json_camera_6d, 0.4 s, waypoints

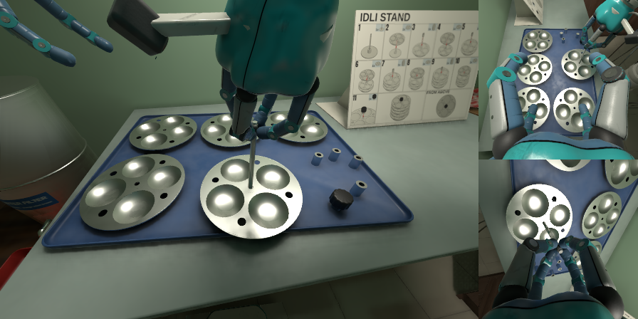R 19 -41 199, -7 47 88, 52 -73 44, 9, tips 0 -11 122, 11 0 122, 0 12 123, -11 0 121. L -179 -177 194, 78 41 47, 50 4 -87, 114, tips 0 64 123, 64 0 123, 0 -63 123, -63 0 123. Base. Head -6 42. Camera 257, 0 -74 -67
{"right": {"position": [0.019, -0.041, 0.199], "rotation": [-0.852, -0.487, 0.192, 0.518, -0.733, 0.440], "gripper": 0.009, "thumb": [0.000, -0.011, 0.122], "index": [0.011, 0.000, 0.122], "middle": [0.000, 0.012, 0.123], "ring": [-0.011, 0.000, 0.121]}, "left": {"position": [-0.179, -0.177, 0.194], "rotation": [0.372, -0.912, 0.171, 0.499, 0.041, -0.866], "gripper": 0.114, "thumb": [0.000, 0.064, 0.123], "index": [0.064, 0.000, 0.123], "middle": [0.000, -0.063, 0.123], "ring": [-0.063, 0.000, 0.123]}, "base": [0.000, 0.000, 0.000], "head": [-0.104, 0.734]}

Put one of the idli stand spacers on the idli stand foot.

{"right": {"position": [0.019, -0.078, 0.164], "rotation": [-0.852, -0.488, 0.192, 0.519, -0.733, 0.440], "gripper": 0.034, "thumb": [0.000, -0.024, 0.123], "index": [0.023, 0.000, 0.124], "middle": [0.000, 0.024, 0.123], "ring": [-0.023, 0.000, 0.123]}, "left": {"position": [-0.179, -0.177, 0.194], "rotation": [0.372, -0.912, 0.171, 0.499, 0.041, -0.866], "gripper": 0.114, "thumb": [0.000, 0.064, 0.123], "index": [0.063, 0.000, 0.123], "middle": [0.000, -0.064, 0.122], "ring": [-0.063, 0.000, 0.124]}, "base": [0.000, 0.000, 0.000], "head": [-0.104, 0.734]}
